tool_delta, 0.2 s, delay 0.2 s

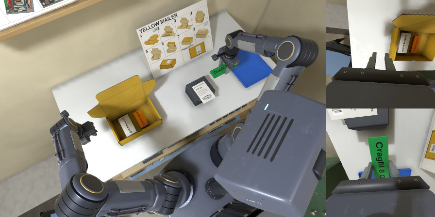R 293 968 652, 0 100 0, -49 0 87, 44. L -353 906 266, 5 98 19, 86 -14 49, 24. Base. Camera 1078, -3 92 40, 100 3 0

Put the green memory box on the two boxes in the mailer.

R625496493500501500490 L500500500 B500500500
